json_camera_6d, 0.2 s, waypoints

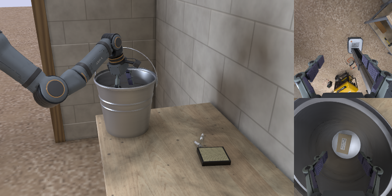R -90 -37 1196, 22 80 56, -35 60 -72, 90. L -811 -432 1299, 0 91 42, 85 22 -48, 106. Camera 682, 0 -91 -42
{"right": {"position": [-0.090, -0.037, 1.196], "rotation": [0.911, 0.045, -0.411, -0.353, 0.602, -0.716], "gripper": 0.090}, "left": {"position": [-0.811, -0.432, 1.299], "rotation": [0.523, -0.357, 0.773, 0.852, 0.218, -0.476], "gripper": 0.106}}

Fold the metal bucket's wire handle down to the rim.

{"right": {"position": [-0.096, -0.073, 1.167], "rotation": [0.920, 0.034, -0.391, -0.327, 0.620, -0.713], "gripper": 0.089}, "left": {"position": [-0.812, -0.432, 1.299], "rotation": [0.523, -0.359, 0.773, 0.852, 0.218, -0.476], "gripper": 0.106}}
